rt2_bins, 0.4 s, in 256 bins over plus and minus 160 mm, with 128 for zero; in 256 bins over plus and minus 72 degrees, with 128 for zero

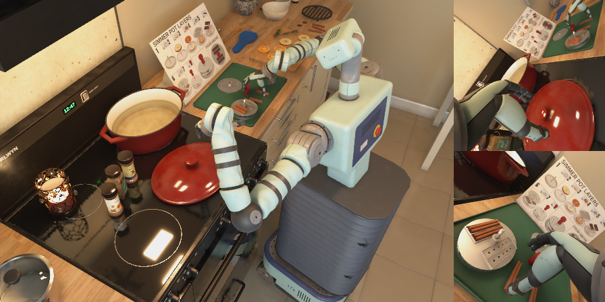R 476 -38 978, 0 1 -100, 98 22 0, 75, tips 12 -5 104, 20 83 105, 5 83 105. L 324 417 1106, 0 0 -100, -96 28 0, 62, tips 13 -2 104, 20 -77 106, 5 -76 105. Base. Camera -320 1067 1996, 46 -53 -71, -75 -66 1

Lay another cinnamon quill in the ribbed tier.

0 128 116 127 128 128 132 18 128 128 128 128 128 128 128 128 128 128 129 128 128 128 128 58 128 128 128 128 128 128 128 128 128 128 128 128
